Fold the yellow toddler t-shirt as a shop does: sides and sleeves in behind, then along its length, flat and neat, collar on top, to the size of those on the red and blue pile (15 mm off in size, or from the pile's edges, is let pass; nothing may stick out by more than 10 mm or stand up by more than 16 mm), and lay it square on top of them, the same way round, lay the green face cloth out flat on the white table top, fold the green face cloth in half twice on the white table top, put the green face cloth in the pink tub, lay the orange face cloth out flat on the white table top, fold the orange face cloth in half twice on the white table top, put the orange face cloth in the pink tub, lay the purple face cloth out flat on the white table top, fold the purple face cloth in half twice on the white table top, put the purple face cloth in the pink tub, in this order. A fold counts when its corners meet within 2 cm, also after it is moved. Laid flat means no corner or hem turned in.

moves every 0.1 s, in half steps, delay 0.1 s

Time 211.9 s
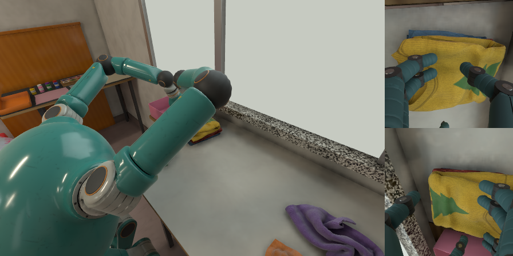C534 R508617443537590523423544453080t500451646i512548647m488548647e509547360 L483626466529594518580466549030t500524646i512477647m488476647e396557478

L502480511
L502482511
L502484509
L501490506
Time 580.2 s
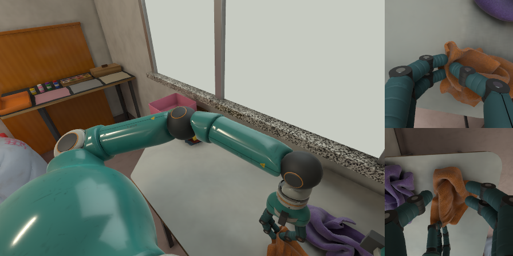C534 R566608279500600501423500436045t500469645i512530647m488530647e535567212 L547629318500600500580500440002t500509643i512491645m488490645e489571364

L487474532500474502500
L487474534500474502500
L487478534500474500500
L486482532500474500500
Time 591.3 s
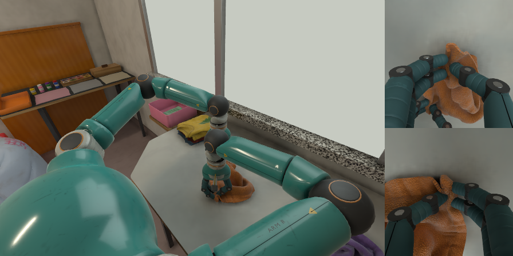C534 R511645360500600501401500511002t500490644i512510645m488509645e559581302 L516635395500600500599500512002t500509643i512491645m488490645e450568428

hold
R507486504500498498500t500506498 L503488505500498498500
R515472507501494496500 L504474509501496496500
R519464508503492496500i500494498 L506466511501494496500
R521462508503490496500m500496499 L508466512503492496500
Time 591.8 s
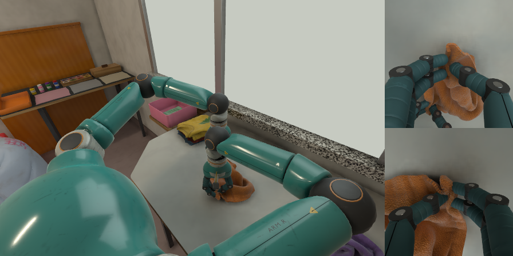C534 R512642361501600501400501509001t500491644i512510646m488508645e559579302 L517632396502600500599498514002t500509643i512491645m488490645e450567428

R523460509501490496500 L509464514503492496500
R525458509501488494500 L509462514503492496500
R526456511501488494500t500506497 L509460516501492496500
R528456512501488494500 L509460516501490494500
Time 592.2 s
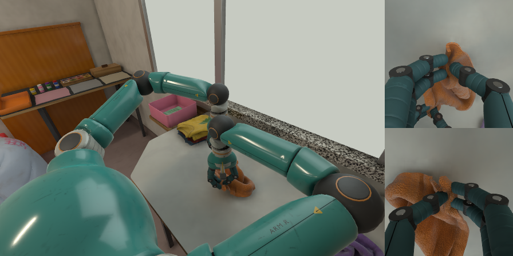C534 R517633363504600502400504501001t500491644i512510646m488508645e559575300 L519624399504600502598496519002t500509643i512491645m488490645e449563428

R530454512501486494500e495472495 L511460516503490495500
R532454513504484493500e495472493 L511460518503490495500e495476493
R534454513504484493500e495474493 L511458516503490495500
R534454515502486492500i500494498e497480493 L511458518504488493500
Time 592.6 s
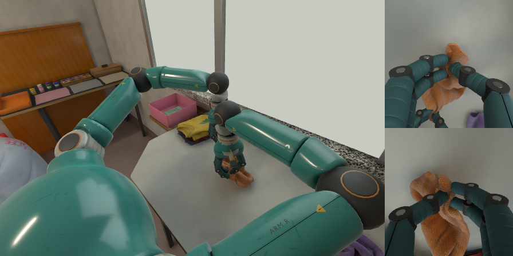C534 R524623365508600504401509491001t500491644i512509646m488508645e558569299 L521616402508600504596491526002t500509643i512491645m488491645e447560427

R534454515502486492500e496484497 L511460518504488493500t500494498
R534454515502484492500e497484495 L512460521504488493500
R536454515502484492500e495480497 L513460519503488495500i500504498
R536456515504484493500 L511462518501490494500
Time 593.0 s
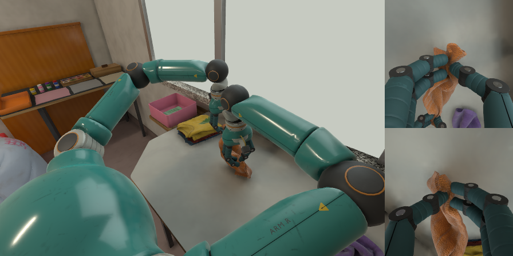C534 R532613369513599507403514479001t500491644i512509646m488508645e557565298 L523606407513599507593485534001t500509644i512491645m488491645e446555426

R538456516504484493500 L511462518502490492500
R538456514502484492500 L510464520504488493500
R538458514502484492500 L511466518504488493500
R538460516504484493500 L511468518503488495500
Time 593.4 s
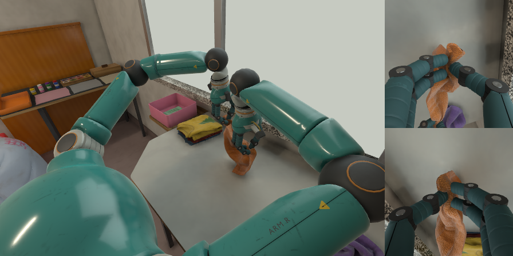C534 R540603372517598510407520468001t500491644i512509646m488508645e556562297 L526598411517598510589480542001t500509644i512491645m488490645e445553424

R538464516504484493500 L511470518503488495500
R536464515504484493500 L509472518504490493500
R536466515502486492500 L507474518504490493500
R534468515502486492500 L507476516503490495500
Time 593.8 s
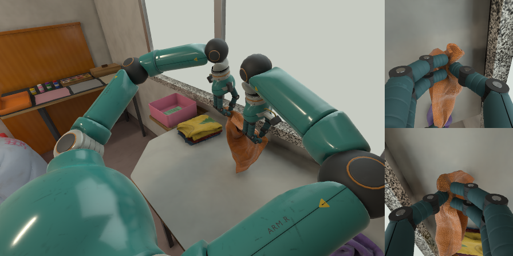C534 R548595376521597514413525457001t500491644i512509646m488508645e555559297 L528592415521597514584475549001t500509644i512491645m488490645e445550423

R534470513502486492500 L507478516503490495500
R534472513503486495500 L507480516503490495500
R532476513503488495500 L506484513501490494500
R530478512501488494500 L506486511501492496500
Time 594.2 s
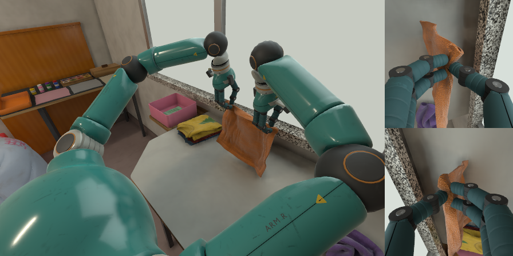C534 R556588379523596518419529449000t500491644i512509646m488508645e554557298 L530586419524595518579470554001t500509644i512491645m488491645e445549422

R528480512501490494500 L504488511503492496500
R526484511503492495500 L504490511503492496500
R525488509503492495500 L504492511503492496500
R521490506501492496500 L502496511501494496500
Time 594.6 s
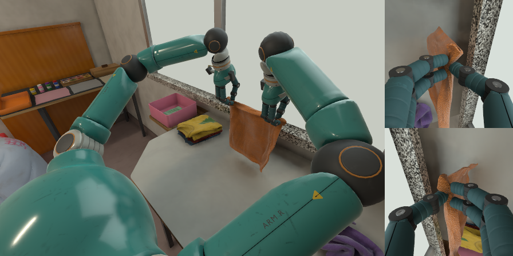C534 R562584382525594521425533443001t500491644i512509646m488508645e553556300 L531584421525595521574467559001t500509644i512491645m488491645e446548421

R511496504
R504500501 Li500504499
hold
hold
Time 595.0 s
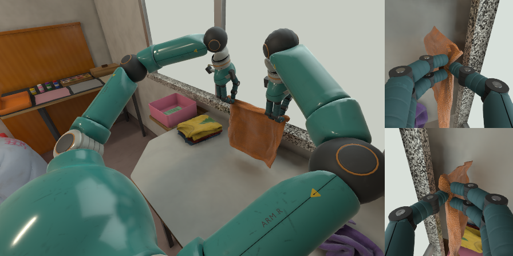C534 R564582383526594522428534440001t500491644i512509646m488508645e553556301 L531583422527594521572466560001t500509644i512491645m488491645e445548421

Lm500505499
hold
hold
Li500505498
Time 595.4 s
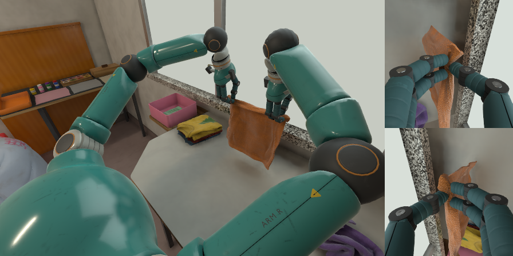C534 R564582383526594523428534440001t500491644i512509646m488508645e553556300 L531583422527594522572466560001t500509644i512491645m488492645e445548421

Lt500493497
hold
hold
hold
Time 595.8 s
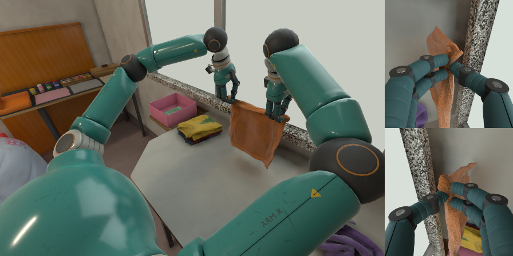C534 R564582383526594523428535440001t500491644i512509646m488508645e553556300 L531583422527594522572466560001t500509644i512491645m488492645e445548421

hold
hold
hold
hold
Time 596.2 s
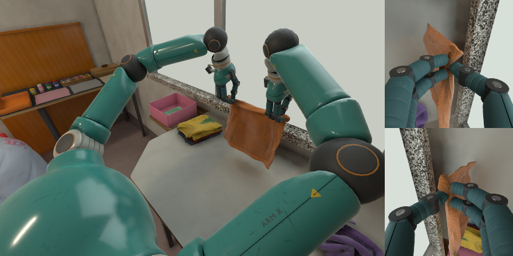C534 R564582383526594523428535440001t500491644i512509646m488508645e553556300 L531583422527594522572466560001t500509644i512491645m488492646e445548421

hold
hold
hold
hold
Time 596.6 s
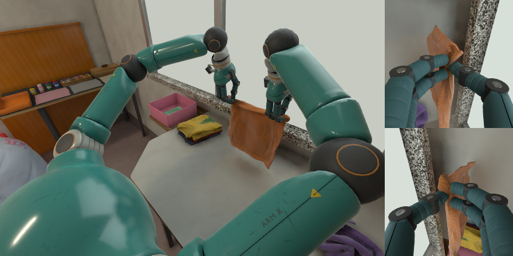C534 R564582383526594523428535440001t500491644i512509646m488508645e553556300 L531583422527594522572466560001t500509644i512491645m488492646e445548421

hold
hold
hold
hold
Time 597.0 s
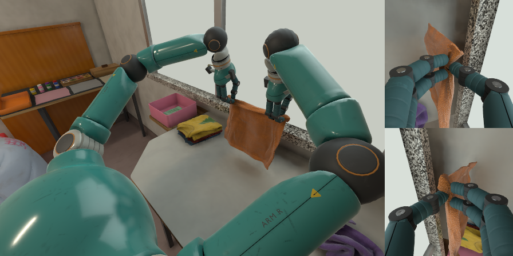C534 R564582383526594523428535440001t500491644i512509646m488508645e553556300 L531583422527594522572466560001t500509644i512491645m488492646e445548421

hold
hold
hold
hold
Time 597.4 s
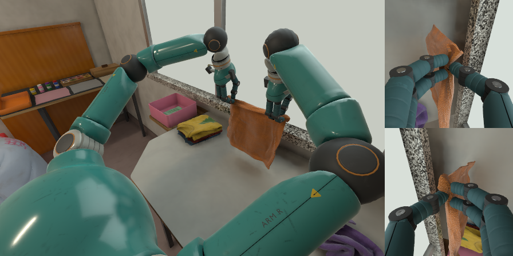C534 R564582383526594523428535440001t500491644i512509646m488508645e553556300 L531583422527594522572466560001t500509644i512491645m488492646e445548421

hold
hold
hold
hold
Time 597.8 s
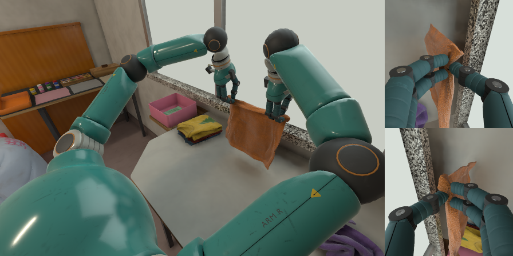C534 R564582383526594523428535440001t500491644i512509646m488508645e553556300 L531583422527594522572466560001t500509644i512491645m488492646e445548421

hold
R501512496 L498512502
R501524496 L496522501
R499530494 L494528501
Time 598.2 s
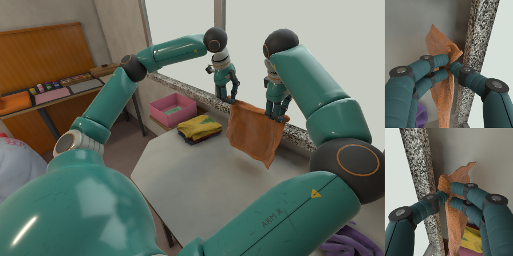C534 R564583383526594523428535440001t500491644i512509646m488508645e553556300 L531584422527594522572466560001t500509644i512491645m488492646e445548422

R496530491 L492530498
R494530489 L489530494
R492532488 L485530493
R487532485 L480530490
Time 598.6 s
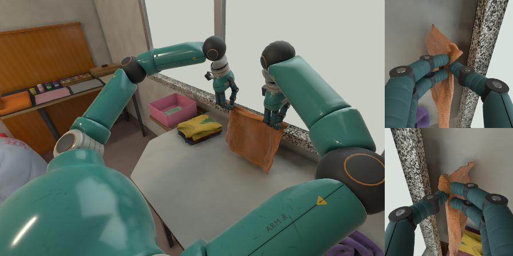C534 R563589382526594523428535440001t500491644i512509646m488508645e555559298 L530590421527594522572466560001t500509644i512491645m488492646e444550424

R480530480 L476530485e480500510
R476530475 L473530482
R473530474e509504475 L469530480
R473532474 L467532479
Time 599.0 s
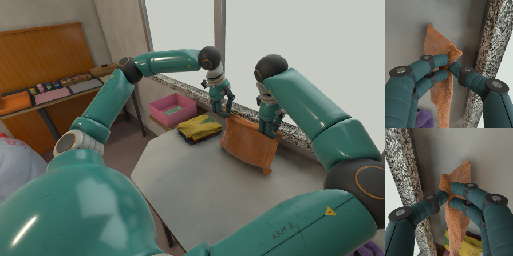C534 R559595378526594523428535440001t500491644i512509646m488508645e557562294 L526596417527594522572465560001t500509644i512491645m488492646e440551426

R473532474498502502500 L469532480500500502500
R473534472497502504500 L469534480499500504500
R473536472497500504500 L469536480497498504500
R473536472495500503500 L468536477497500504500
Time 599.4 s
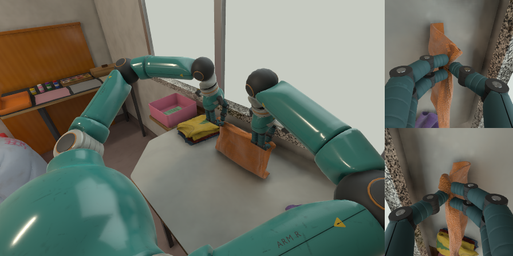C534 R552602373525594522427534440001t500491644i512509646m488508645e559563290 L520603412526594521572466560001t500509644i512491645m488492646e436552428

R471536472495502503500 L466536477497500505500
R471538474497502504500 L466536477497500505500
R471538472497502504500 L468538477
R471538472495502503500 L468538477497500504500
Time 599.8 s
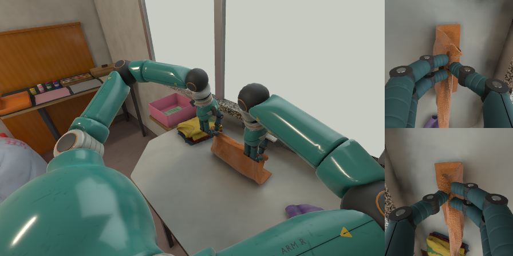C534 R546610368524595521427531439001t500491644i512509646m488508645e560566287 L513610407524595519573469561001t500509644i512491645m488492646e434554430

R469538471495500505500 L466538477497500505500m500505498
R469538471495500505500 L465538479497500505500
R471538472495502505500 L467538479497500505500e493506505
R471538474495502505500e504508491 L467538479495500507500e495504503
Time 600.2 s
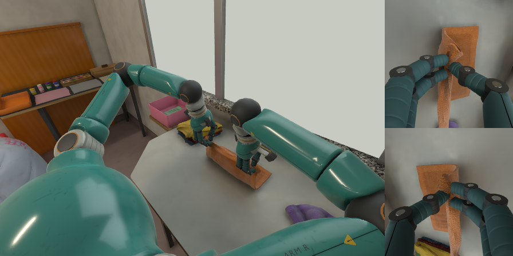C534 R539618363521596518426528438001t500491644i512509646m488508645e562569286 L507618401522596518574472561001t500509644i512491645m488492646e432556432

R473540474495500507500 L470538478495498507500
R473538474495500507500 L469538480495498507500
R473538472495502505500 L469538480496500507500
R473536474495502505500 L469538480497500505500
